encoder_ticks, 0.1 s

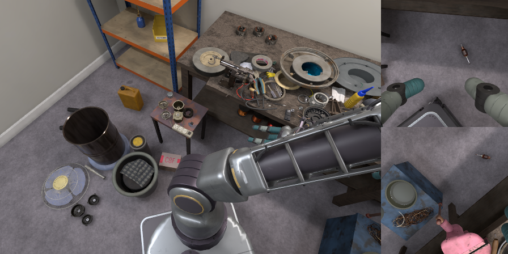R joints -21 39 1 84 -21 66 -59, 717 1 1018, 0 0 -100, 0 100 0, 202, tips 0 -119 232, 37 116 235, 0 116 235, -37 116 235. L joints -30 52 -54 127 55 7 79, 550 388 736, 12 26 -96, 77 -63 -8, 68, tips 0 49 232, 37 -159 211, 0 -47 234, -37 -160 211. Torso joints 9. Camera -9 66 1695, 11 49 -86, 98 -22 0
1815,2496,2056,3001,1807,2796,1380,202,0,-119,232,37,116,235,0,116,235,-37,116,235,1702,2640,1429,3487,2678,2128,2945,68,0,49,232,37,-159,211,0,-47,234,-37,-160,211,9

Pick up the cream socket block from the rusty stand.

1815,2496,2056,3002,1808,2795,1379,202,0,-119,232,37,116,235,0,116,235,-37,116,235,1808,2548,1539,3542,2637,2021,2849,68,0,49,232,37,-165,205,0,-47,234,-37,-166,205,9
